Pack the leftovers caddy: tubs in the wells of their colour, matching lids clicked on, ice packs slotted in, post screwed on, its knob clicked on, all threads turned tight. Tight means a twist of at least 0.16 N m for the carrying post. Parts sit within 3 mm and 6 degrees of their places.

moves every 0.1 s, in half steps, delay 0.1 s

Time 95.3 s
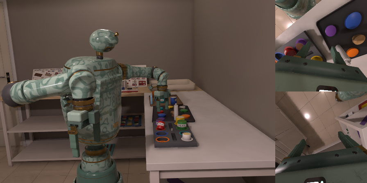C511 R456582422500600500535500594110e390540449 L537604613501600500572500569067e523549686

L531498604
L532498603
L531498601
L529496602
L529496602
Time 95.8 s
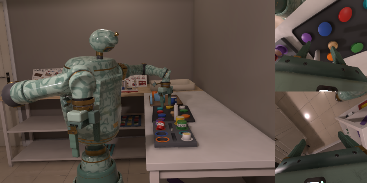C511 R456582422500600500535500594110e390540449 L546603640501600500572500569067e504543702

L531496601500500500500
L531498601
L530498600
L531496601
L531496601
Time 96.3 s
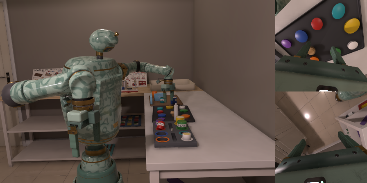C511 R456582422500600500535500594110e390540449 L554603668500600499572500569067e493539707

L531498601
L531498601
L531496601e503506500
L530496600e512512498
L531498601
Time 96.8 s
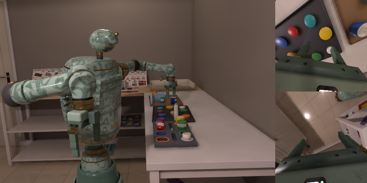C511 R456582422500600500535500594110e390540449 L563602696500600499572500569067e492539707

L531498601
L531502598
L533504597503500500500
L527512581
L517524553
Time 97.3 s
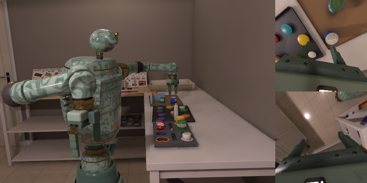C511 R456582422500600500535500594110e390540449 L571602722500600499572501569067e503543703

L509524526
L504514507
hold
L502502499
hold
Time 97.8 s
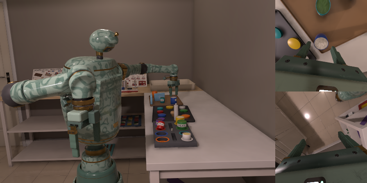C511 R456582422500600500535500594110e390540449 L572606728500600500572500569067e505544701

hold
hold
L500516500
L500534500
L500542500
